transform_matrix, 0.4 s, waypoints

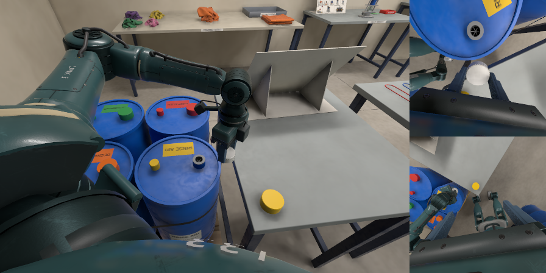R 414 46 477, 0 0 -100, 0 -100 0, 110. L 406 231 90, -1 1 -100, 100 9 -1, 48. Base. Head 40 44. Camera 92 53 495, 55 46 -69, 64 -77 0
right matrix: 1.000 0.000 0.001 0.414 0.000 -1.000 0.001 0.046 0.001 -0.001 -1.000 0.477; gripper: 0.110
left matrix: -0.093 0.996 -0.009 0.406 0.996 0.093 0.006 0.231 0.007 -0.009 -1.000 0.090; gripper: 0.048
base: 0.000 0.000 0.000
head: 0.698 0.767

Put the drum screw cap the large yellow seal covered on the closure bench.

right matrix: 1.000 0.000 0.000 0.414 0.000 -1.000 0.001 0.046 0.000 -0.001 -1.000 0.478
left matrix: 0.202 0.979 -0.008 0.439 0.979 -0.202 0.004 0.150 0.002 -0.009 -1.000 0.071; gripper: 0.039
